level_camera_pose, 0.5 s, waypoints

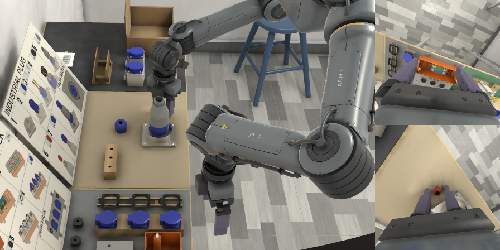R -33 1243 1465, 0 100 0, 87 0 -50, 34. L 96 1058 902, 0 100 0, 21 0 -98, 94. Base. Camera 1271, 2 66 75, 100 -3 0
R492811616500600500587500450034 L524765475500600500521500402094 B500500500

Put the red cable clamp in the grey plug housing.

R492811616500600500587500450000
